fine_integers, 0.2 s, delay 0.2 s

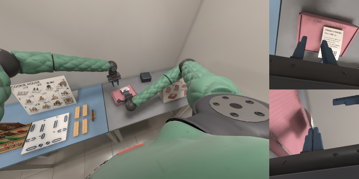R 643 -224 146, 94 -18 -30, 31 0 95, 0. L 727 -167 195, 0 0 -100, -2 -100 0, 35. Base. Head -29 50. Camera 134 -43 828, 55 -31 -77, -49 -87 0
64341,-22365,14613,14923,13035,8949,29,72657,-16706,19465,-31410,282,-21,3504,0,0,0,-5069,8743

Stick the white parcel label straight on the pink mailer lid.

64409,-21233,14537,14946,12947,8885,3,72602,-16773,19463,-31408,283,-35,3504,-1,5,2,-5068,8740
